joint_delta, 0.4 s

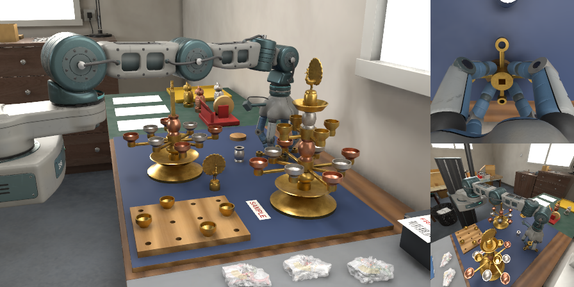R joints -14 -2 85 16 -1 79 -29, 753 187 43, 0 0 -100, 71 71 0, 32, tips 0 -26 159, 25 0 159, 0 26 159, -26 0 159. Torso joints 586. Base. Camera 270 -872 460, 25 91 -33, 96 -27 0

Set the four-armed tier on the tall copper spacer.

R509488462542501497502484t500504496i491500494m500490494r510500494 T501 B500500500
